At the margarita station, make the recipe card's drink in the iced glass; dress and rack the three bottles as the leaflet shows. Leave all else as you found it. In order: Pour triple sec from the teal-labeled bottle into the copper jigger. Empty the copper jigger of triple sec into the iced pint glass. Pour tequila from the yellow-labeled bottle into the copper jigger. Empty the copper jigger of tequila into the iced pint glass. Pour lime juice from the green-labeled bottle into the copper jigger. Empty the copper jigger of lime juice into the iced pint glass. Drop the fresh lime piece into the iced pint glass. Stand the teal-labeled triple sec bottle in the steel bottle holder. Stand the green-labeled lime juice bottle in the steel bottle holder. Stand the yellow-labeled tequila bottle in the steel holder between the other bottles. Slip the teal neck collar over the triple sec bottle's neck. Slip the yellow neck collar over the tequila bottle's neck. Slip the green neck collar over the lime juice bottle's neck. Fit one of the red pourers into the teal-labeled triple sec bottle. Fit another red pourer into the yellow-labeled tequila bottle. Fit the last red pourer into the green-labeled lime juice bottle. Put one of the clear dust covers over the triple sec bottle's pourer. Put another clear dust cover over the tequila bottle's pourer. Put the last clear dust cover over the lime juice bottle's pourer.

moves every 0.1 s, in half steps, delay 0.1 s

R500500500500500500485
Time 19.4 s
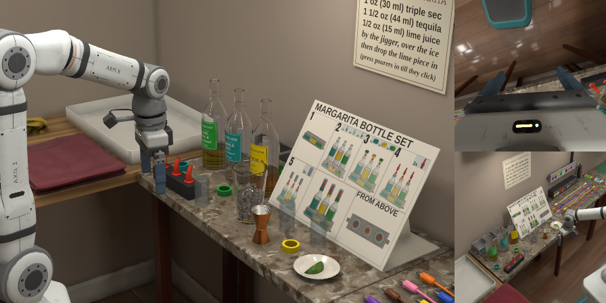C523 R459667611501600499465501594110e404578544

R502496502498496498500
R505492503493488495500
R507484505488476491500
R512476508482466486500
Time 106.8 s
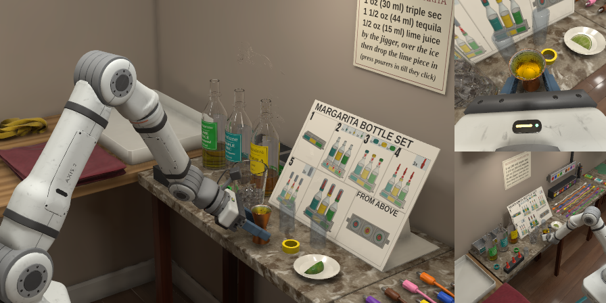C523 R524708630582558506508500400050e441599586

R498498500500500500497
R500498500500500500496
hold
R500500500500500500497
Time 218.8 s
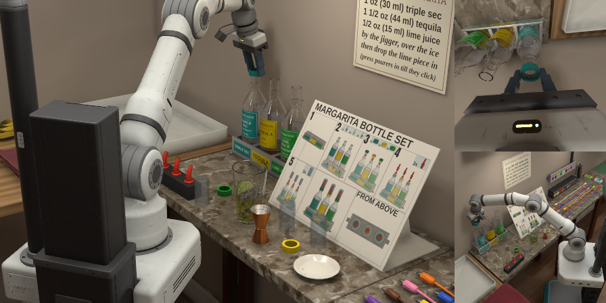C523 R523648762522596515444500583040e476586667

R500518500503500495500
R500526500503500495500
R500530500
R500526498
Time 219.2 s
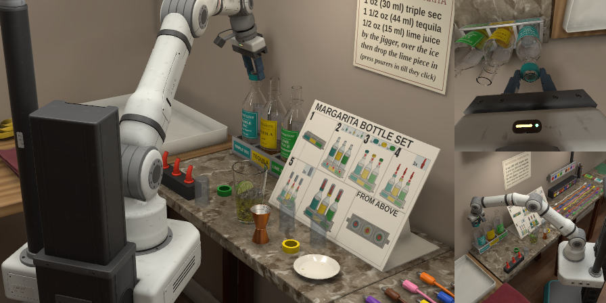C523 R523652762525595517444500583040e475586666

R500518500
R500508500
hold
hold
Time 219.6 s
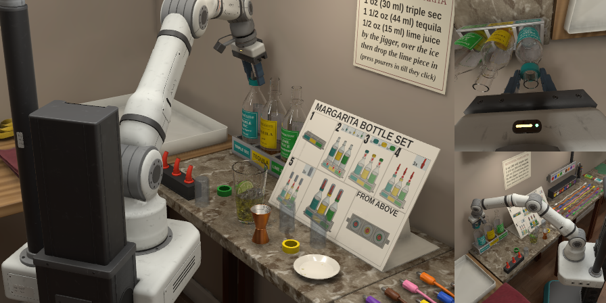C523 R523655762525595517444500583040e476586667

R500502500500500500512
hold
hold
hold
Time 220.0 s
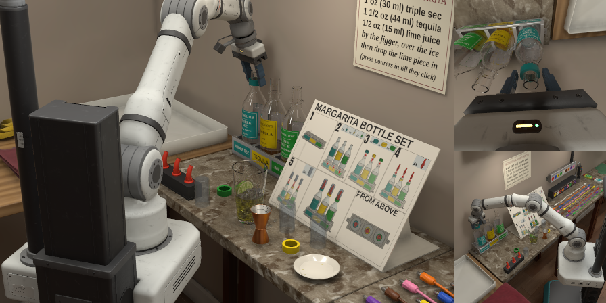C523 R523655762525595517444500583051e476586667

R500498498
hold
hold
hold
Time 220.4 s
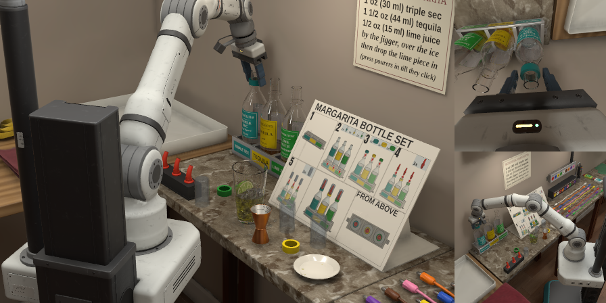C523 R523655762525595517444500583052e476586667

R500480500
R500458498500500500503
R502444483500496502500
R503446460497488507500
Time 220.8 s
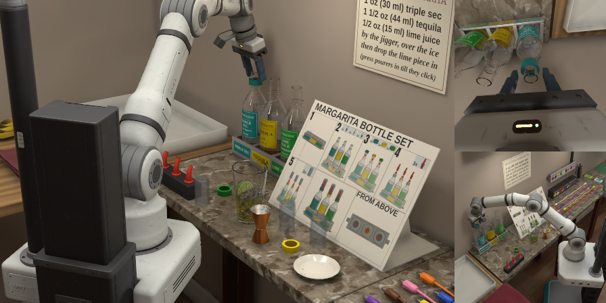C523 R522650761525595517444500583052e475585666

R509464422494478512500
R514486390493470516500
R518506371495464515500
R521514368495464513500
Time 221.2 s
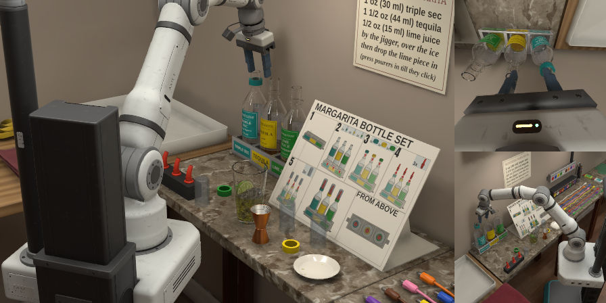C523 R524644744514598517431497572055e476576655

R520522370496466511500
R520528372497468507500
R520532370501468506500
R520534370503470505500
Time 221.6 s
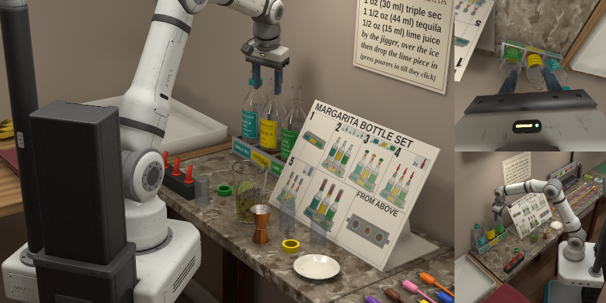C523 R528649721504598517417493556055e476565637

R518538373505472505500
R517542375507474503500
R515544378507476503500
R515546378507478503500
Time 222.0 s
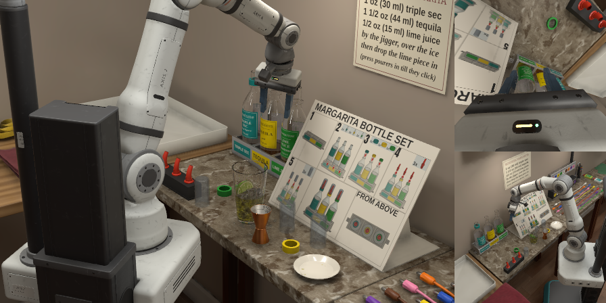C523 R531657695497598521408488538055e475560623

R515548378509478502500
R515548376510480500500
R513548376510480498500
R513550376509480494500
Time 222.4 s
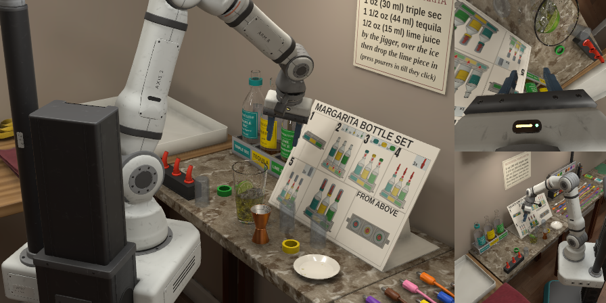C523 R534668667491596528403485521055e476558614

R511554378506480492500
R509560379506480490500
R507570386502480489500
R506578390499482486500
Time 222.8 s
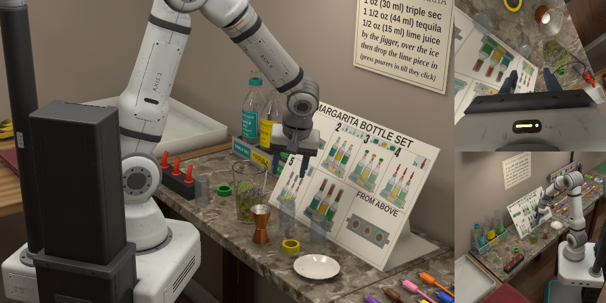C523 R536679643491594533401489506055e479558606

R506580398497484486500
R506574408497486486500
R505558431498488490500
R502540454498492492500
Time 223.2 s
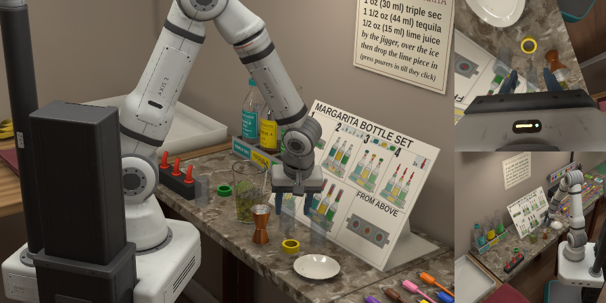C523 R537694623496595532400498496055e488561601

R501520477
R500508492498498498500
hold
hold
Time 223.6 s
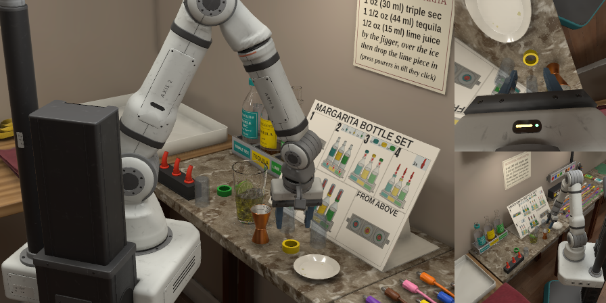C523 R537698619498595531400500493055e493562599

hold
hold
hold
hold
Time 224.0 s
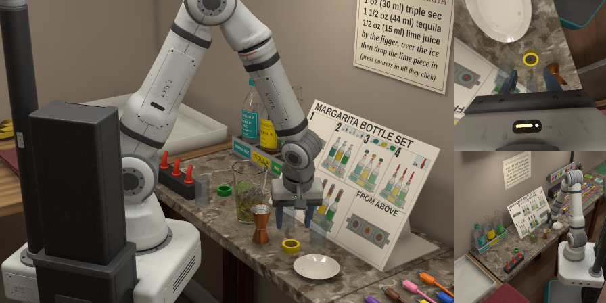C523 R537698619498595531400500493055e493562599

hold
hold
hold
hold
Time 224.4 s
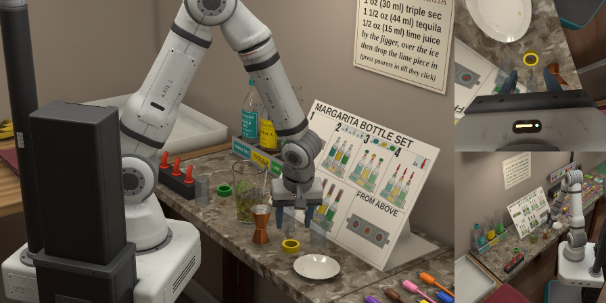C523 R537698619498595531400500493055e493562599

hold
hold
hold
hold
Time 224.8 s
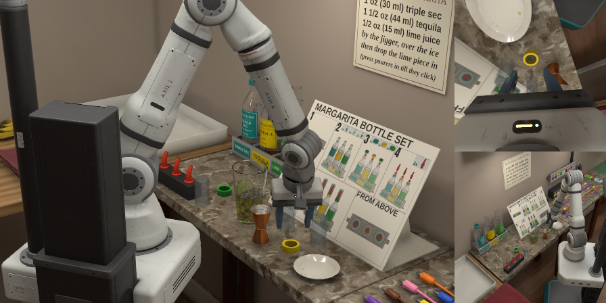C523 R537698619498595531400500493055e493562599

R498516502
R497536507
R496556509
R497562507
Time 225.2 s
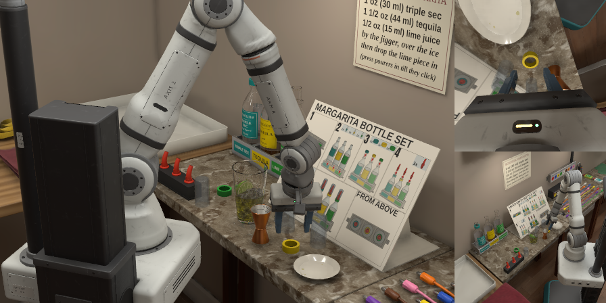C523 R537703620498595531400500493055e496564599

R497556503
R500544500
R500524500
hold
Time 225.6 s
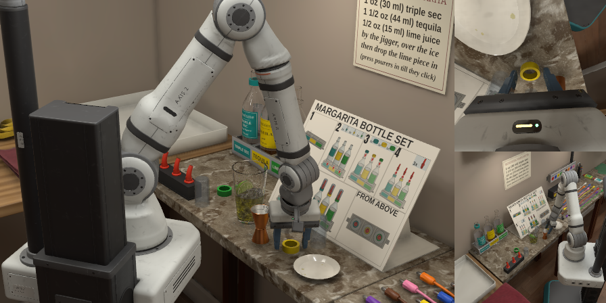C523 R537713620497595531400500493055e506570600

hold
R500500500500500500495
hold
hold
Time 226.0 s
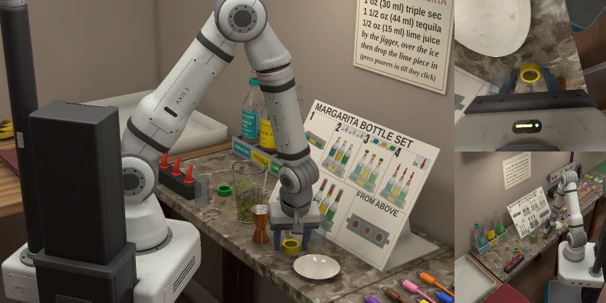C523 R537714620498595531400500493052e507571600

R500500500500500500495
hold
R500500500500500500495
hold
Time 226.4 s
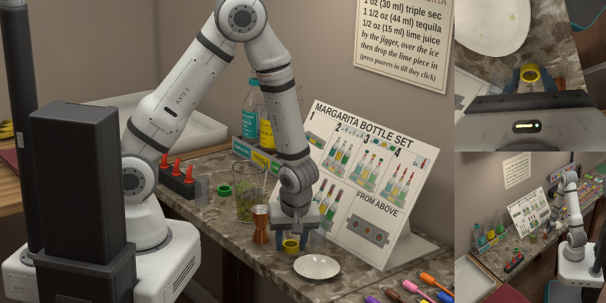C523 R537714620498595531400500493045e507571600

R500500500500500500495
hold
R500500500500500500495
hold
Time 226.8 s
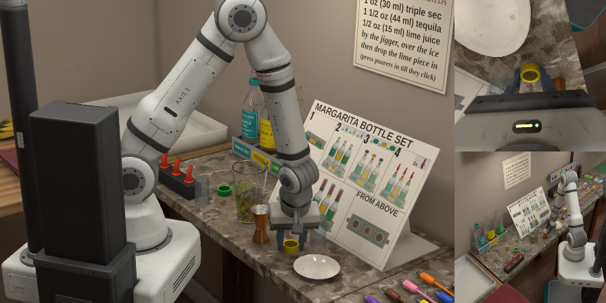C523 R537714620498595531400500493039e507571600

hold
hold
R500498500
R500482502
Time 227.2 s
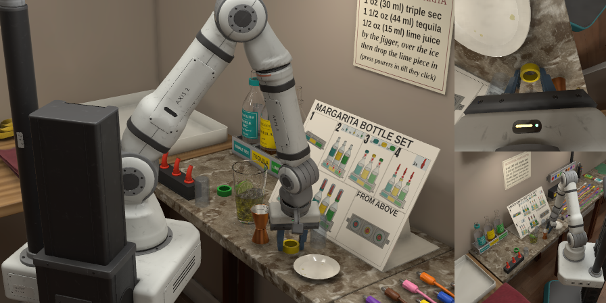C523 R537714620498595531400500493039e507571600

R499458506500502500500
R499428525503506503500
R500408545504510507500
R500394562505512511500
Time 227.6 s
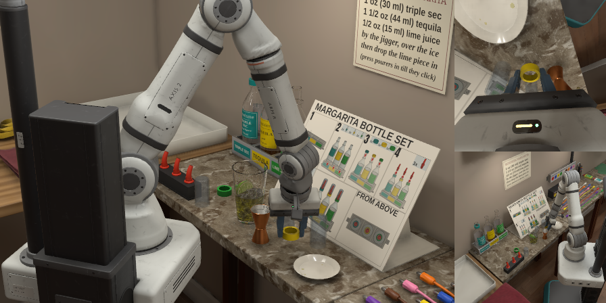C523 R537703623497595532400499495039e500566601

R497388570507514513500
R499388576507516511500
R501396584504518509500
R503406596499520506500
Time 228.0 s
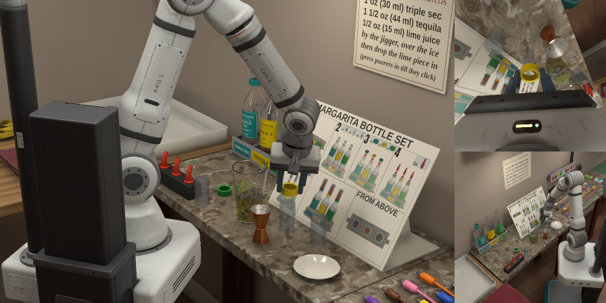C523 R536681638494594535401491506039e482558603

R503416604499522504500
R502424608498524500500
R503430612496526501500
R502436616496526501500
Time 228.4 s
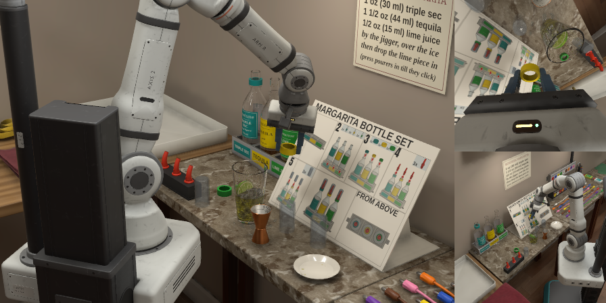C523 R537665658498594533403490521039e471556606

R502442618496526501500
R501448621496526501500
R499452621494528501500
R497456624494528499500
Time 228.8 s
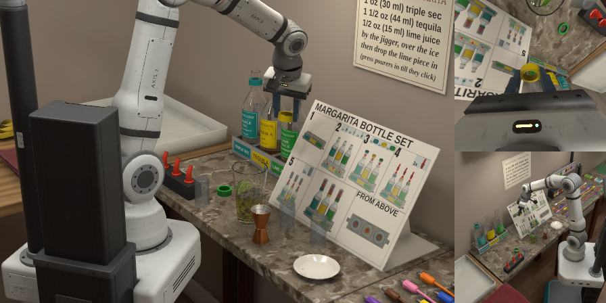C523 R537653683503596529408491539039e470556613

R497458624494530499500
R497462624496532499500
R497464624495534497500
R495464624497534495500
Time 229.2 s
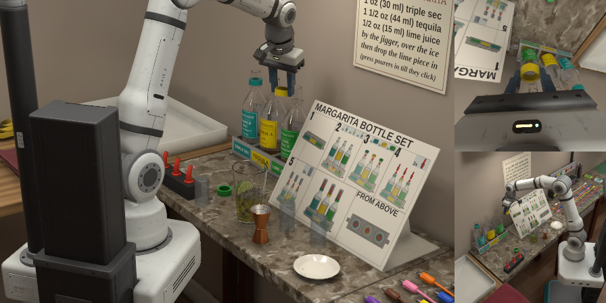C523 R537644708510597523419495558039e474560625

R493462625500536492500
R494464618502536491500
R495468606502532491500
R498476580503524493500
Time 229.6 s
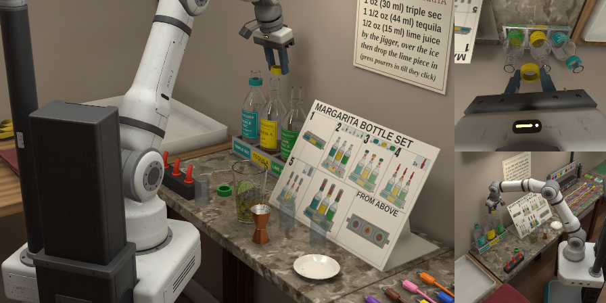C523 R536637732521596518436499577039e477567641

R498484554503516495500
R499490525
hold
hold
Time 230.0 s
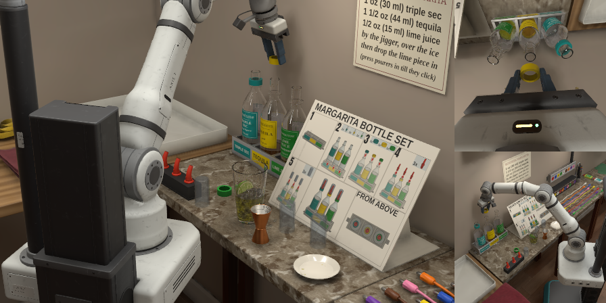C523 R536634742525595517444500583039e478573651

R500500498500502500500
hold
hold
R500510500497498505500
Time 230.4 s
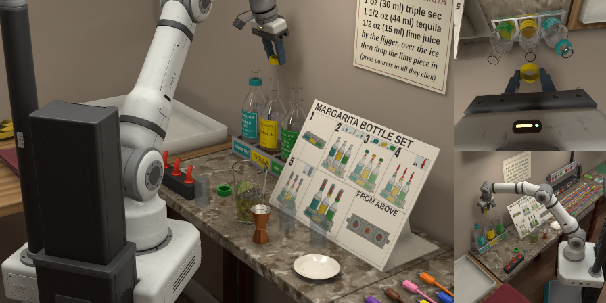C523 R536634742526595517444500583039e478573651

R500524502492498512500
R501538504487500517500
R501544504488500519500
R500542500489500515500
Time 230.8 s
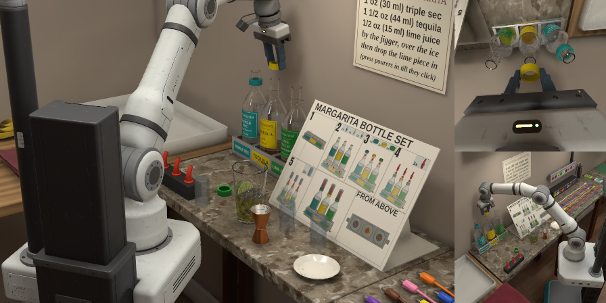C523 R536639743517598511444500583039e481577654

R500534498494500510500
R500520500497500505500
R498512498
R497506497
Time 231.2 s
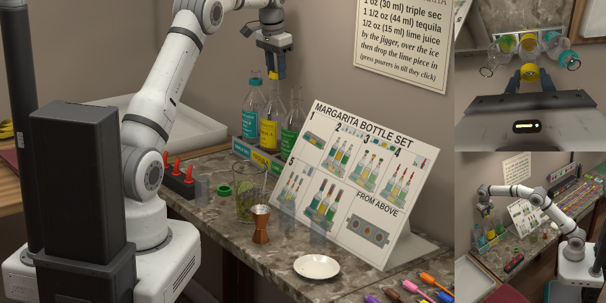C523 R536645743511599507444500583039e484582658

R493504495
R495502497503500497500
R498506498505500493500
R500508500509500486500
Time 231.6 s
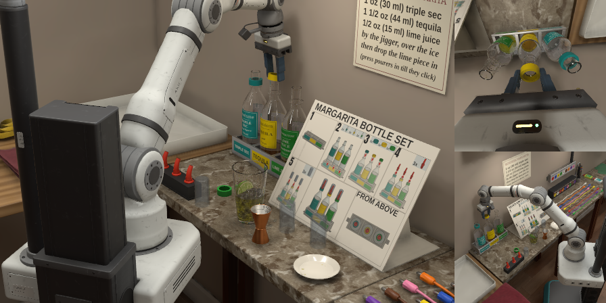C523 R535646742512599509444500583039e483580657

R500510500512500481500
R500506500511500485500
hold
hold
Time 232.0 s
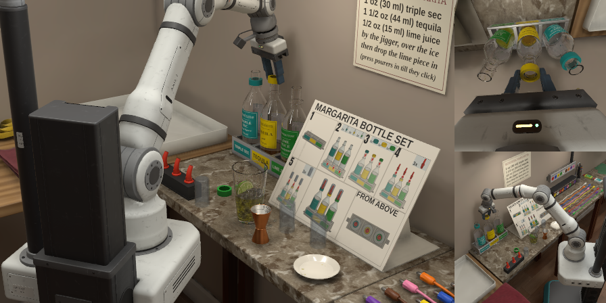C523 R535648742522596515444500583039e480576653

hold
R500508498502500498500
R500518498503500495500
R500528498503500495500
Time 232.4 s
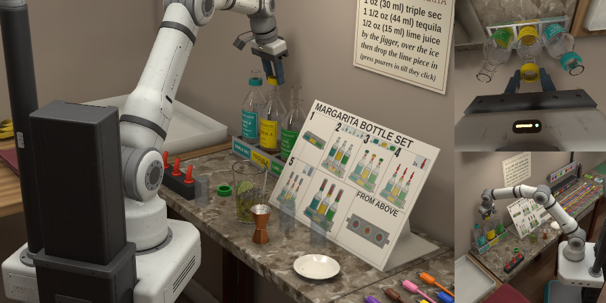C523 R535649742523596516444500583039e479576653

R500530500
R502526500
R500518500
R500508500
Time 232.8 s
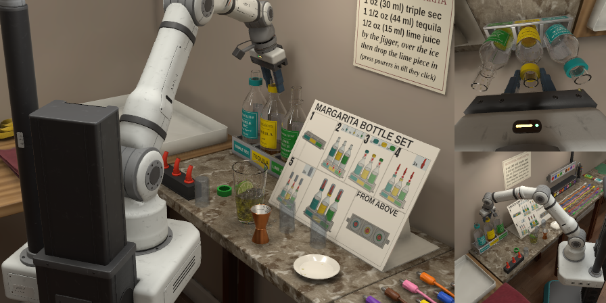C523 R535654742525595517444500583039e479576653

hold
hold
R500502500500500500513
hold
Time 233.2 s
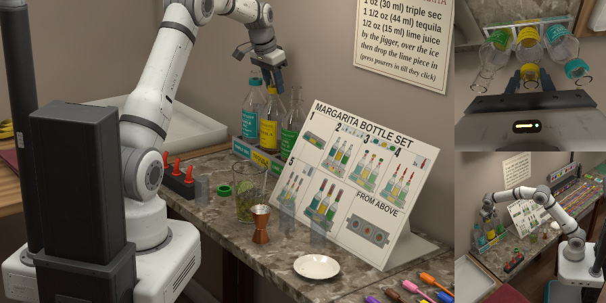C523 R535655742525595517444500583039e479576653

hold
hold
hold
hold
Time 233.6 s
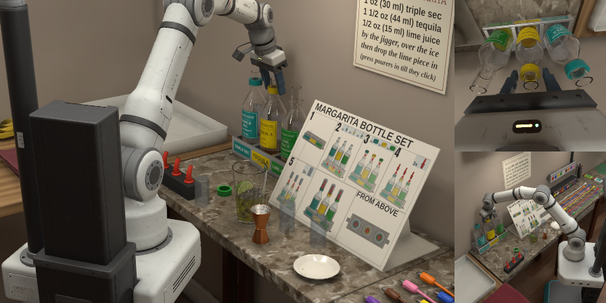C523 R535656742525595517444500583052e479576654

R500480500
R498462498500502500500
R490450492500506500503
R476458483498512500500
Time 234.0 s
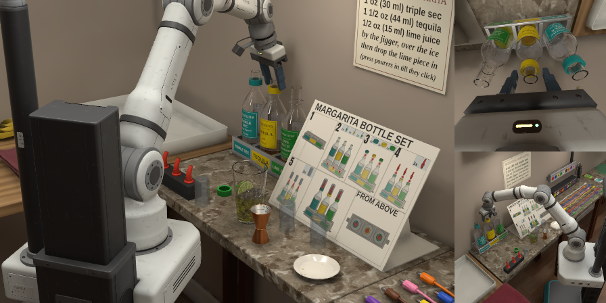C523 R535651742525595517444500583052e479575653

R454492467498524498500
R436534451498536498500
R431568438496546501500
R439582432497550503500
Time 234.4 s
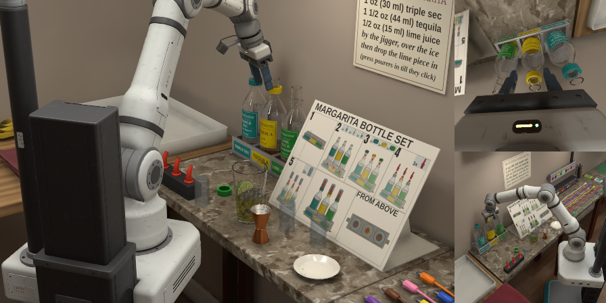C523 R525652735528595511461501592055e473570648

R447590428498550502500
R450590425498548500500
R452590423498546500500
R452590425500546498500
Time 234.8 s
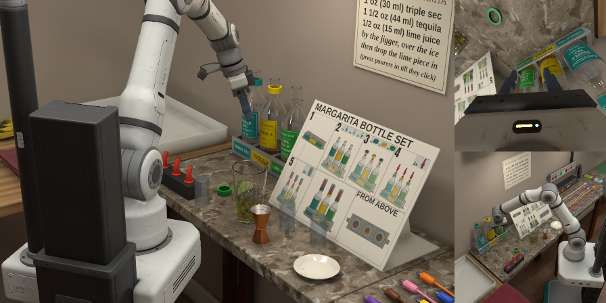C523 R515668722529596501491502600055e468568646

R452590425500546498500
R450588425502546498500
R455584428502542500500
R459574436502538500500
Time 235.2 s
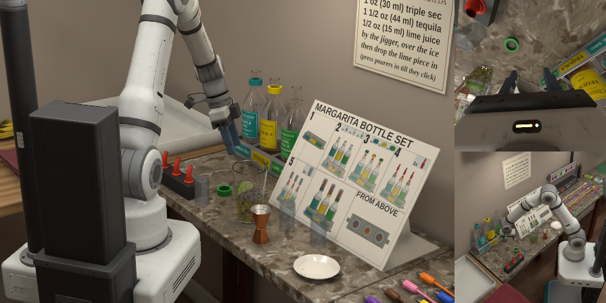C523 R504688705530595491526501596055e466568647

R469554452502528500500
R478536468500520500500
R490518484500510500500
hold
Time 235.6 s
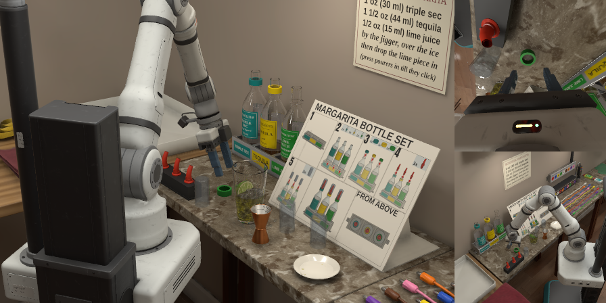C523 R499699696528595486543500590055e466569650

hold
hold
hold
hold
